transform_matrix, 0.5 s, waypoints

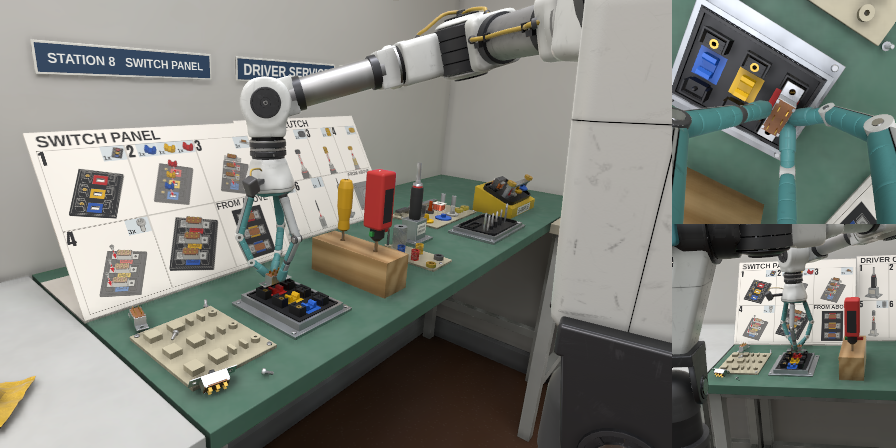R 524 -219 52, -6 1 -100, 99 -14 -6, 13, tips 0 -18 199, 6 8 197, -6 8 197. Camera 32 340 377, 52 -80 -30, -83 -55 4
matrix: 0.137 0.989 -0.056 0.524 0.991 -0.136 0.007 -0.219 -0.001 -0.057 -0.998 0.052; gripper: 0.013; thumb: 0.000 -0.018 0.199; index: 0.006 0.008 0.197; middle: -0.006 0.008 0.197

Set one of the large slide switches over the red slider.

matrix: 0.136 0.987 -0.089 0.524 0.991 -0.136 0.010 -0.219 -0.002 -0.090 -0.996 0.048; gripper: 0.000; thumb: 0.000 -0.006 0.196; index: 0.002 0.000 0.194; middle: -0.001 0.000 0.194
